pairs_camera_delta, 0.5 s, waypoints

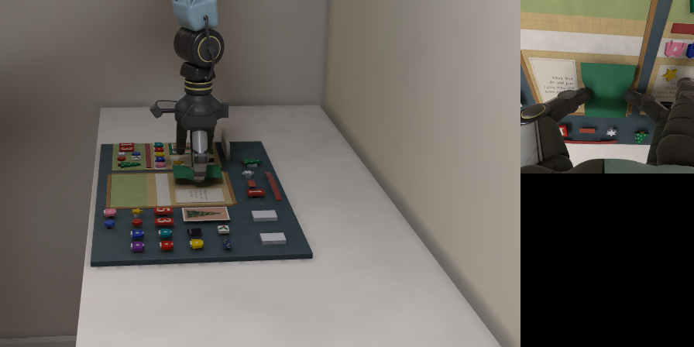R -138 -8 1905, -4 94 35, -14 -35 92, 57, tips 0 -41 165, 30 118 163, 0 40 169, -30 117 163. Camera 1542, 3 -94 -34

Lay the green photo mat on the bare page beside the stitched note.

position x=+0 y=+4 z=+2 rotation rx=+0.4 ry=+0.0 rz=+0.0 grip=+2 thumb thumb_x=+0 thumb_y=-1 thumb_z=+2 index index_x=+0 index_y=-1 index_z=+0 middle middle_x=+0 middle_y=+1 middle_z=+2 ring ring_x=+0 ring_y=+0 ring_z=+0
